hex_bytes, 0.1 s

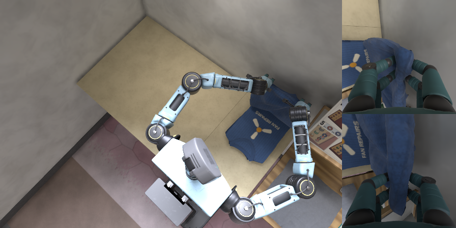R 531 1351 486, 38 82 43, 55 -57 61, 3, tips 18 -10 128, 19 8 129, -19 8 129, -19 -9 129. L 375 1351 626, 38 82 43, 54 -58 61, 3, tips 19 11 129, 19 -8 128, -19 -8 129, -19 9 129. Base. Camera 1700, -9 94 33, 100 9 0

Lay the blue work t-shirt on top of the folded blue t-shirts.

80F80C8257DD7FF811FFF8008008008008008008008008008008008007FC81681A7F37F080EFFF800800800800800800800800800800800800800800800
